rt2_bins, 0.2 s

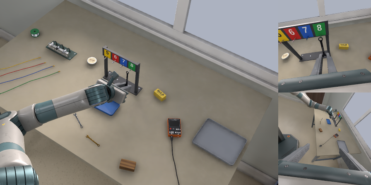R 615 7 336, -16 73 -66, 87 42 26, 128. L 518 738 81, 61 53 -60, 65 -76 0, 17. Camera 229 -194 1257, 22 59 -78, 96 -28 6

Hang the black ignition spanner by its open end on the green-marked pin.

0 128 128 128 128 128 128 0 129 129 128 128 128 128 255
